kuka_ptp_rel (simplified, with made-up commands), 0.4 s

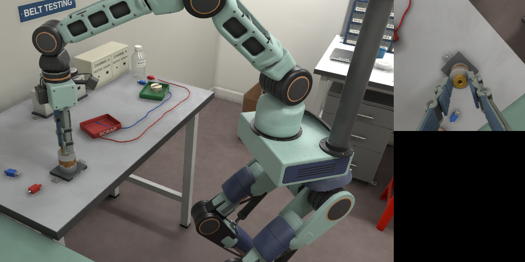R joints -10 43 -27 78 20 64 145, 611 -70 94, 1 0 -100, -26 97 0, 32. Torso joints 220. Base. Camera 576 816 659, -30 -80 -52, -95 31 6

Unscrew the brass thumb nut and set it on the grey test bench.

PTP_REL {A1 -2.67, A2 1.02, A3 -4.61, A4 0.05, A5 3.60, A6 0.76, A7 19.75}
GRIP(18.5)
